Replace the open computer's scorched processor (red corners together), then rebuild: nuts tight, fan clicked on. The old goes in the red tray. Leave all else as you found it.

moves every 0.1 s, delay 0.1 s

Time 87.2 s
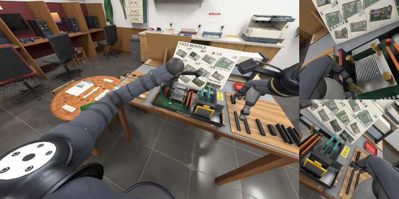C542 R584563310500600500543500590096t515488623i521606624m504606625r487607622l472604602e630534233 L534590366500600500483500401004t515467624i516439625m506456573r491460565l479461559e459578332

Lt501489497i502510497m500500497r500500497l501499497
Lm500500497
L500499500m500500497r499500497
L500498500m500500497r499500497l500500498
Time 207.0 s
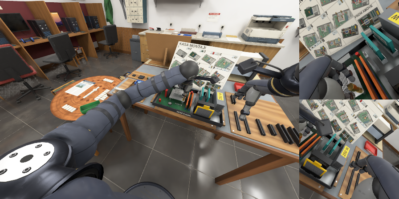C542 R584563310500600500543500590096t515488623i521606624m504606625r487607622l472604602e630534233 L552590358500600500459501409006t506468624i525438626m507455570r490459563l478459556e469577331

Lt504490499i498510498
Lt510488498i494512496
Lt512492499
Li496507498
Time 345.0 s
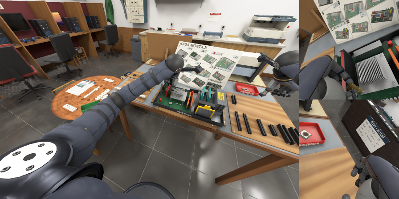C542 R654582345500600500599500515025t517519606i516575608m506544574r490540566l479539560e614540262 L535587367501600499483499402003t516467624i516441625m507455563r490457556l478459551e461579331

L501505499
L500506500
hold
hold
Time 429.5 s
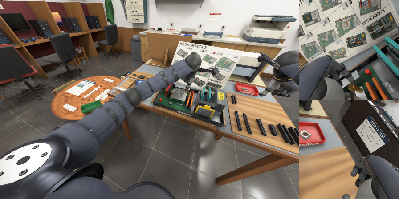C542 R654582345500600500599500515025t517519606i516575608m506544574r490540566l479539560e614540262 L561590376500600502458502409008t512469624i518436626m506455571r490460563l479461557e480572329

Lt503488497i500513497
Lt502485496i502515496
Lt498486496i502514496
hold
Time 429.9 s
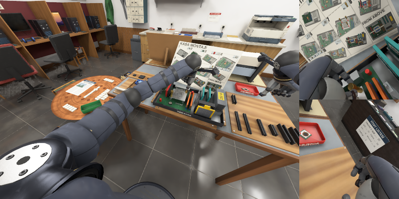C542 R654582345500600500599500515025t517519606i516575608m506544574r490540566l479539560e614540262 L561590376500600502458502409003t516466624i516441626m507455571r490460563l479461557e480572329

Lt498486496i503514495
Li504514495
Lt499485496
Lt499484496i503515495
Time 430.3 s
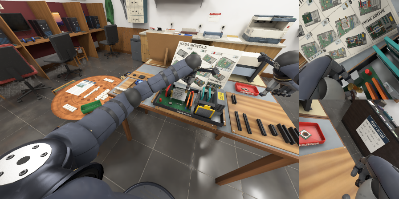C542 R654582345500600500599500515025t517519606i516575608m506544574r490540566l479539560e614540262 L561590376500600502458502409002t512466624i519441626m506455571r490460563l479461557e480572329

Lt500483497
Li501515496
hold
Lt496498500i503502500
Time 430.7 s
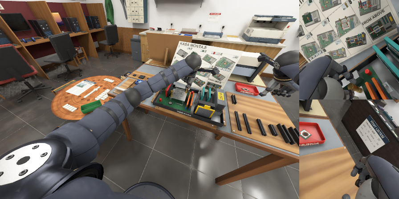C542 R654582345500600500599500515025t517519606i516575608m506544574r490540566l479539560e614540262 L561590376500600502458502409000t507463625i524444626m506455571r490460563l479461557e480572330

Lt494500499i504499499
Lt495501499i504498499
Lt500504500i500495500
Lt507507500i494493500
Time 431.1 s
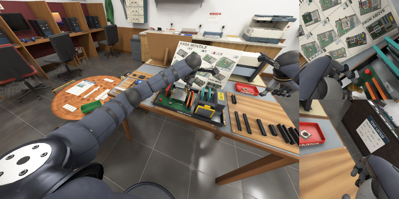C542 R654582345500600500599500515025t517519606i516575608m506544574r490540566l479539560e614540262 L561590376500600502458501409000t502463624i528443625m506455571r490460563l479461557e480572329

Lt512507500i489493500
Lt512507500i489496500
Lt508500500i494502500
Lt504491498i499510498
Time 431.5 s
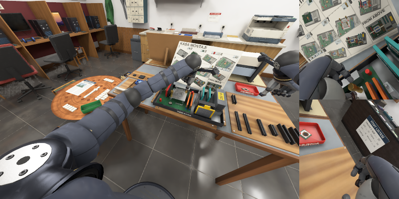C542 R654582345500600500599500515025t517519606i516575608m506544574r490540566l479539560e614540262 L561590376500600502458502409009t514470624i517436626m506455571r490460563l479461557e480572329

Lt501484497i501516497
Lt498486496i502515496
hold
Lt498486496i503514495
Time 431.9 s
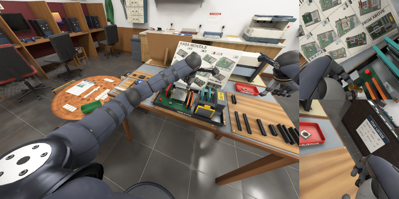C542 R654582345500600500599500515025t517519606i516575608m506544574r490540566l479539560e614540262 L561590376500600502458502409003t515466624i516441626m506455571r490460563l479461557e480572329

Li503514495
Lt498485496i504514495
Lt498484496
Li503515495
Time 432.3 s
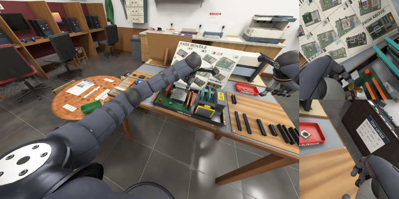C542 R654582345500600500599500515025t517519606i516575608m506544574r490540566l479539560e614540262 L561590376500600502458502409002t513466624i519441626m506455571r490460563l479461557e480572329

Lt500483496
Li500515495
Lt494496500i502502500
Lt492498499i503499500
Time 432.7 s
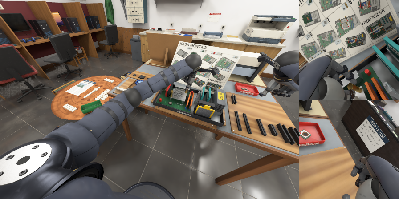C542 R654582345500600500599500515025t517519606i516575608m506544574r490540566l479539560e614540262 L562590376500600502458502409000t510464625i525445626m506455571r490460563l479461557e480572330

Lt492500499i504497500
Lt497502499i502496500
Lt504506500i497494500
Lt510508500i491493500
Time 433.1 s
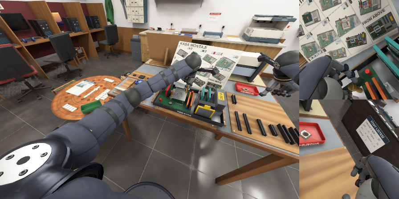C542 R654582345500600500599500515025t517519606i516575608m506544574r490540566l479539560e614540262 L561590376500600502458501409000t503464624i528442626m506455571r490460563l479461557e480572329

Lt512507500i488495500
Lt509503500i491500500
Lt505494499i497507499
Lt502486497i501514497
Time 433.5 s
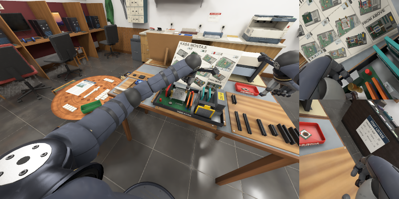C542 R654582345500600500599500515025t517519606i516575608m506544574r490540566l479539560e614540262 L561590376500600502458501409008t515470624i516437626m507455571r490460563l479461557e480572329

Lt501485496i502515496
Lt498487497i502514496
hold
Lt498486496i504514495
Lt498486496i504515495
Lt498485496
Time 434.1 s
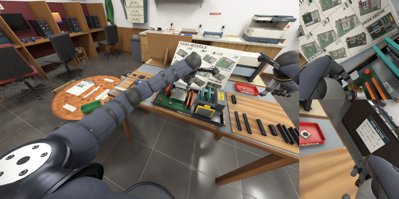C542 R654582345500600500599500515025t517519606i516575608m506544574r490540566l479539560e614540262 L561590376500600502458502409003t515466624i517440626m506455571r490460563l479461557e480572329

Lt498484496i502515495
Li501515495
Li501516495
Lt499484496
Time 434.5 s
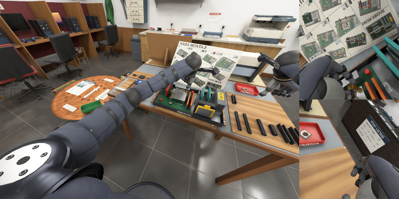C542 R654582345500600500599500515025t517519606i516575608m506544574r490540566l479539560e614540262 L562590376500600502458502409001t513465625i522443626m506455571r490460563l479461557e480572330

Lt492498499i504500500
Lt490500500i505495501
L498501503500499500500t492502499i504492501
Lt499504500i499492501
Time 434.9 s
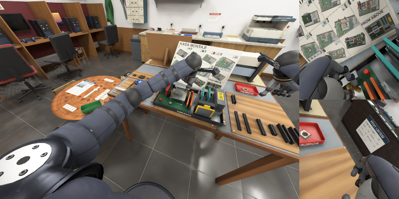C542 R654582346500600500599500515025t517519606i516575608m506544574r490540566l479539560e614540262 L562590376500600502458502409000t506464625i526447625m506455571r490460563l479461557e480572330

Lt505506499i492493500
Lt510506499i489494500
Lt510503500i490498500
L500499500t507497499i495504499
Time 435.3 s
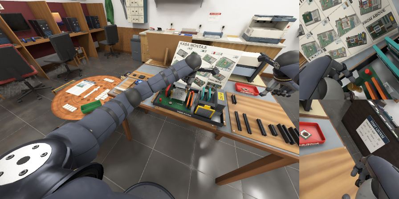C542 R654582345500600500599500515025t517519606i516575608m506544574r490540566l479539560e614540262 L561590376500600502459501409007t510469624i521437626m506455571r490460563l479461557e480572329

Lt503489498i499511498
Lt502485496i502515496
Lt498487497i502515496
hold
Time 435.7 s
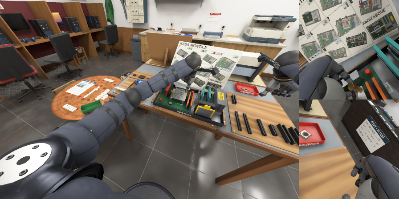C542 R654582345500600500599500515025t517519606i516575608m506544574r490540566l479539560e614540262 L561590376500600502458501409003t516466624i516440626m507455571r490460563l479461557e480572329

Lt498487496i503515495
Lt498486496i504515495
Li504515495
Lt497485496i503516495
Lt497484496i502516495
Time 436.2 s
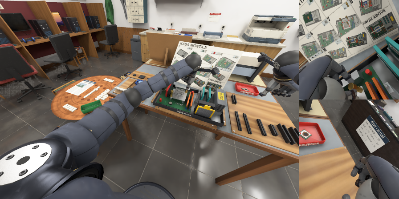C542 R654582345500600500599500515025t517519606i516575608m506544574r490540566l479539560e614540262 L561590376500600502459501409002t515465624i519440626m506455571r490460563l479461557e480572329

hold
Lt499484496i500515495
Lt493497499i503501500
Lt491500499i506498500
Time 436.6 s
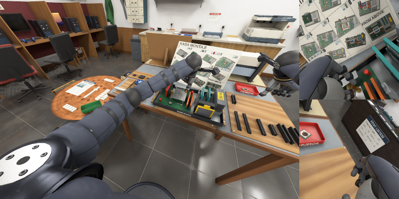C542 R654582346499600500599500515025t517519606i516575608m506544574r490540566l479539560e613540262 L562589376500600502458501409000t511464625i523445626m506455571r490460563l479461557e480572330

Lt490501499i505495500
Lt497503499i502494500
Lt504506500i495493500
Lt511508500i490493500
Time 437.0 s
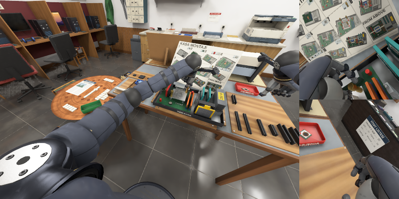C542 R654582345500600500599500515025t517519606i516575608m506544574r490540566l479539560e614540262 L561590376500600502458501409000t503463624i528443625m506455571r490460563l479461557e480572329

Lt512507501i488495501
Lt509501500i493501500
Lt504492499i497509499
Lt502485497i501516497
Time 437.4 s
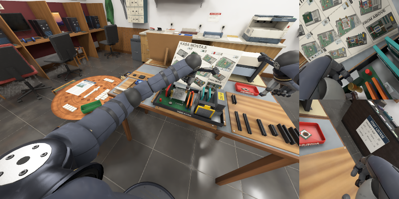C542 R654582345500600500599500515025t517519606i516575608m506544574r490540566l479539560e614540262 L561590376500600502458501409010t515470624i516436626m506455571r490460563l479461557e480572329

Lt498486497i502516496
hold
Lt498487496
Lt498487496i503515495
Lt498486496i504515495
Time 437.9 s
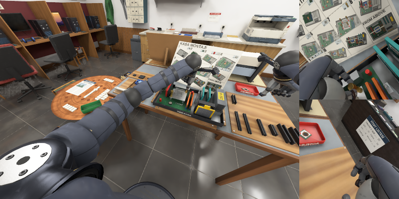C542 R654582345500600500599500515025t517519606i516575608m506544574r490540566l479539560e614540262 L561590376500600502458502409003t515466624i515440626m507455571r490460563l479461557e480572329

hold
Lt498485496i504516495
hold
Lt498485496
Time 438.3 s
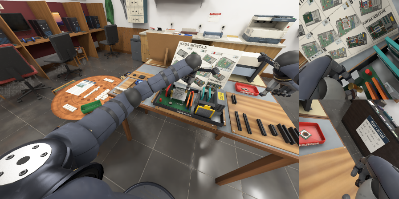C542 R654582345500600500599500515025t517519606i516575608m506544574r490540566l479539560e614540262 L561589376500600502459502409002t514465625i520441627m506455571r490460563l479461557e480572329

Lt494498499i502501499
Lt493500500i503498500
Lt492502500i504496500
Lt496502499i502496500
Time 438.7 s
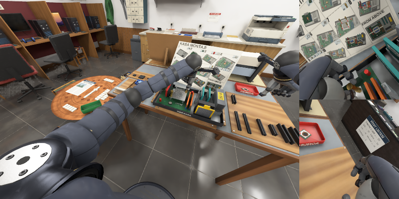C542 R654582345499600500599500515025t517519606i516575608m506544574r490540566l479539560e613540262 L562590376500600502458501409001t509465625i524443626m506455571r490460563l479461557e480572330

Lt502504500i498495500
Lt506505499i493495500
Lt509505500i490496500
Lt508501500i492500500
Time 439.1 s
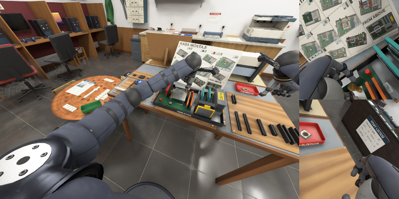C542 R654582345500600500599500515025t517519606i516575608m506544574r490540566l479539560e614540262 L561590376500600502459501409007t508468624i523438626m506455571r490460563l479461557e480572329

Lt504495499i496506499
Lt502487497i500513497
Lt501484496i502516496
Lt498487497
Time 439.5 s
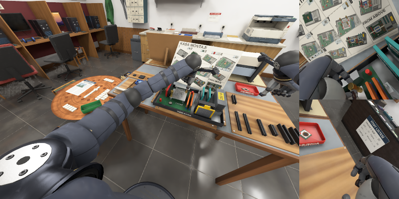C542 R654582345500600500599500515025t517519606i516575608m506544574r490540566l479539560e614540262 L561590376500600502458501409004t516466624i515439626m507455571r490460563l479461557e480572329

hold
Li503514495
Lt499487496
Li503515495
Li503515495
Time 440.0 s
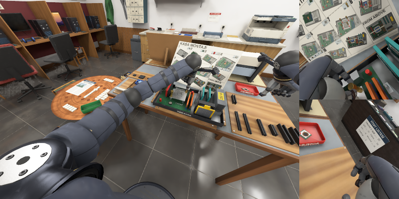C542 R654582345500600500599500515025t517519606i516575608m506544574r490540566l479539560e614540262 L561590376500600502459501409003t515465624i516440626m507455571r490460563l479461557e480572329

Lt498486496
hold
hold
Lt496501500i502500500
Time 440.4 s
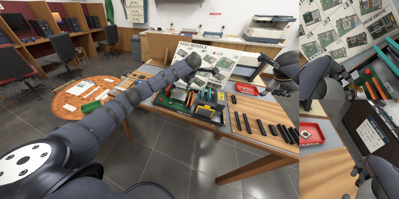C542 R654582345500600500599500515025t517519606i516575608m506544574r490540566l479539560e614540262 L561590376500600502459501409002t515465625i519440626m506455571r490460563l479461557e480572329

Lt495504500i502497500
Lt496505500
Lt499504499i499497499
Lt503503500i497498500
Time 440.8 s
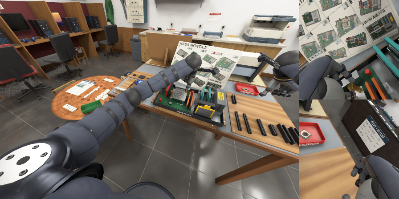C542 R654582345500600500599500515025t517519606i516575608m506544574r490540566l479539560e614540262 L561590376500600502458501409006t510468625i521438626m506455571r490460563l479461557e480572329

Lt505502500i495498500
Lt506501500
Lt504496499i498504499
Lt502489498i501511498
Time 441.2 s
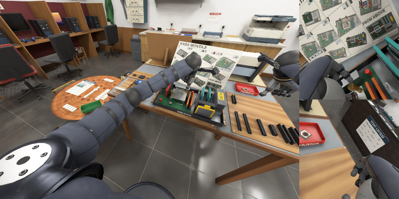C542 R654582345500600500599500515025t517519606i516575608m506544574r490540566l479539560e614540262 L561590376500600502458501409010t515471624i516436626m506455571r490460563l479461557e480572329

Lt501484497i502516497
Lt497486497i502515496
hold
Li502514495
